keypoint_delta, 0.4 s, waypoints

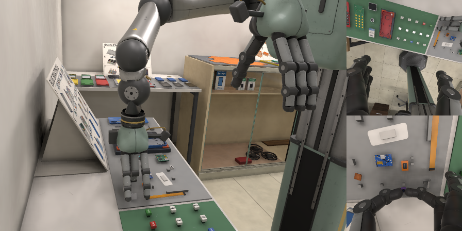R -77 392 672, 1 100 0, 32 0 -95, 3, tips 0 -12 129, 23 85 142, 0 9 131, -23 89 140. L 164 92 481, 0 100 0, -45 0 90, 126, tips 0 76 145, 23 -74 147, 0 -74 147, -23 -74 147. Base. Camera 1282, 3 30 95, 100 -9 0

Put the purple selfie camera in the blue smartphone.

R499492502502499495499500504t500504497i500498501m500494497r500501499 L500500500500500499500500499 B500500500
